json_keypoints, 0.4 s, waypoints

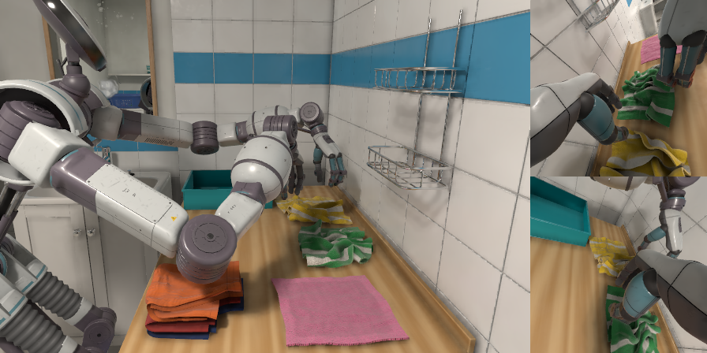R 757 2 172, 0 0 -100, 67 75 0, 46, tips 21 25 153, 29 91 155, 6 91 155. L 925 93 178, -1 -1 -100, -38 92 -1, 45, tips 22 -25 153, 30 -91 155, 6 -91 154. Base. Camera 414 -1132 543, 22 94 -26, 97 -22 1
{"right": {"points": [757.7, 1.8, 291.7, 735.6, -22.7, 171.8, 779.3, 26.3, 171.7], "thumb": [21.3, 25.0, 152.9], "index": [29.4, 91.1, 154.7], "middle": [5.9, 90.8, 154.7]}, "left": {"points": [926.4, 93.9, 298.0, 913.1, 122.8, 177.8, 937.8, 62.6, 178.2], "thumb": [21.5, -25.3, 153.0], "index": [29.7, -90.8, 154.7], "middle": [5.7, -90.7, 154.1]}, "base": [0.0, 0.0, 0.000]}

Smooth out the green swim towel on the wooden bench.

{"right": {"points": [768.1, 7.0, 285.2, 749.4, -13.9, 165.2, 786.7, 27.9, 165.2], "thumb": [21.4, 30.0, 152.9], "index": [29.4, 86.1, 154.7], "middle": [5.9, 85.8, 154.7]}, "left": {"points": [932.8, 81.9, 291.4, 922.4, 107.0, 171.1, 943.6, 54.1, 171.8], "thumb": [21.5, -29.3, 153.0], "index": [29.7, -85.8, 154.7], "middle": [5.7, -86.5, 154.1]}}
